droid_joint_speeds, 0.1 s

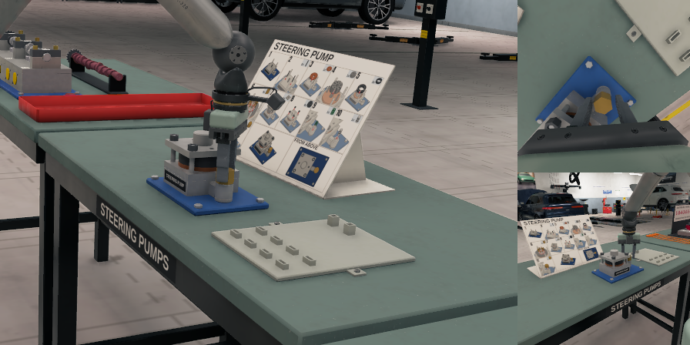R joints -4 33 -15 101 11 47 27, 559 -61 60, 0 0 -100, -67 -74 0, 43. Torso joints 516. Base. Camera -182 -1392 460, 50 83 -25, 86 -50 7

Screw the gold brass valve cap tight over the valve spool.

[0.01, 0.01, 0.01, -0.01, -0.01, 0.00, -0.08, 0.61, 0.000, 0.000, 0.000, 0.00]
